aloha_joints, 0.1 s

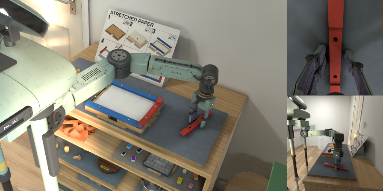R joints 4 98 94 67 -98 -90 -59, 736 -386 39, 0 0 -100, -19 -98 0, 40. Torso joints 617. Base. Camera -294 -657 981, 69 37 -63, 53 -84 8
[0.068, 1.703, 1.633, 1.161, -1.714, -1.566, -1.033, 0.34, 0.617, 0.000, 0.000, 0.000]

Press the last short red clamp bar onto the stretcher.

[0.069, 1.703, 1.633, 1.159, -1.714, -1.567, -1.032, 0.00, 0.617, 0.000, 0.000, 0.000]
